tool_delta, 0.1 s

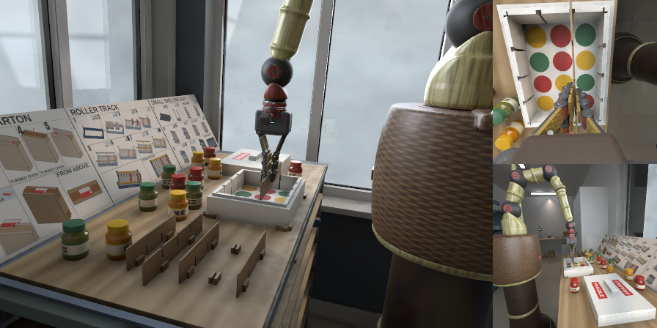R 81 278 947, 1 100 0, 96 -1 -29, 2. Base. Camera 395, 1 26 97, 100 -6 0

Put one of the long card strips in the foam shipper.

R501501512500500500498 B500500500
